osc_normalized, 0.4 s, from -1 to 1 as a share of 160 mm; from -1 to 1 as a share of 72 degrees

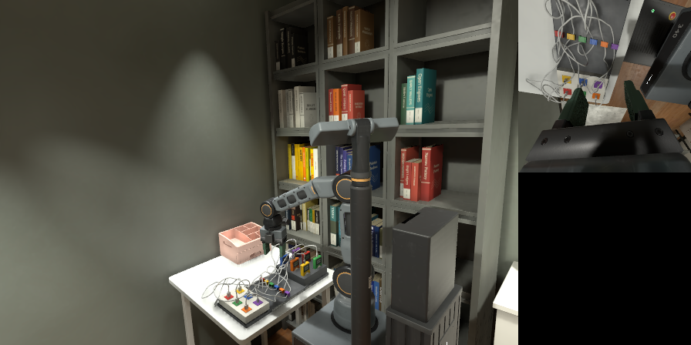R 380 61 226, 1 -2 -100, -93 -37 0, 59. Base. Camera -434 832 762, 74 -65 -18, -67 -74 -6

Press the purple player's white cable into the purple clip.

[0.104, 0.166, 0.074, 0.007, 0.005, 0.074, -0.50, 0.000, 0.000, 0.000]
